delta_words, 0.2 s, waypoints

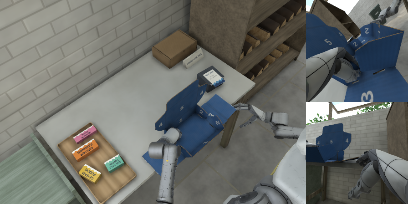R 420 1401 897, -85 52 -8, -45 -64 62, 96, tips 9 -5 134, 25 107 135, 7 107 135, -11 108 131. L 59 1356 741, 7 94 32, -56 31 -77, 0, tips 19 -49 131, 25 -64 136, 6 -62 133, -11 -58 131. Base. Camera 2173, -4 81 59, 100 4 0

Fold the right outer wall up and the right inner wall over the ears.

R left 9 up 34 near 7 tipaway 0 open 1t500500500i500500500m500500500r500500500 L right 2 down 8 tipaway 0t499494498i498513496m500501500r500503499 B500500500
